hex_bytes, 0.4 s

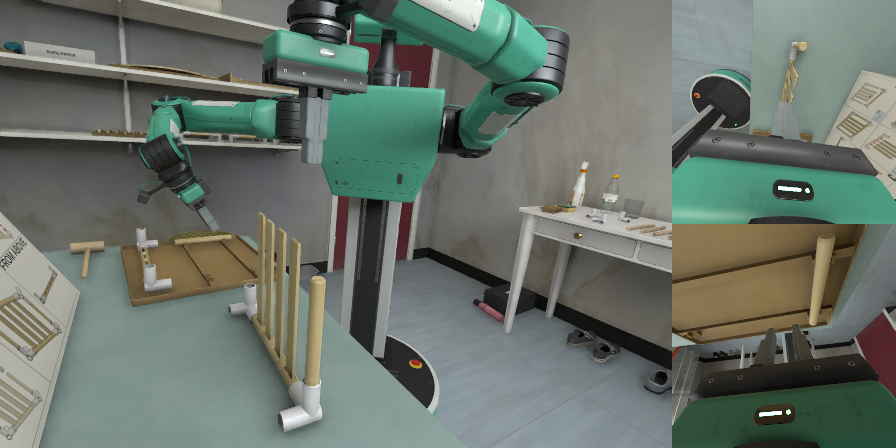R -303 250 877, 43 86 30, -56 0 83, 25. L -27 25 426, 0 100 -1, -87 -1 -49, 0. Base. Camera 327, 2 25 97, 100 -7 0

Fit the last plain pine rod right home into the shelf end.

89BAB18848116767EBC6C7ED7F97F9800800800FE8800800800
